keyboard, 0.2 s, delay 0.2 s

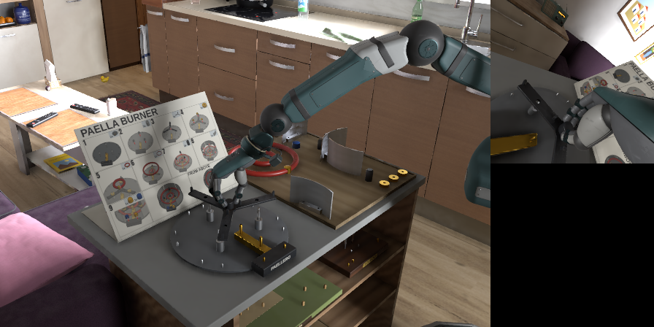R -36 641 1031, 0 100 1, -100 1 -6, 13, tips 12 31 124, 24 58 125, 8 60 125. Base. Camera 751, 0 46 89, 100 -1 0

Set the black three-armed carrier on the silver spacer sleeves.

> f1 w2 k2 e3 x13
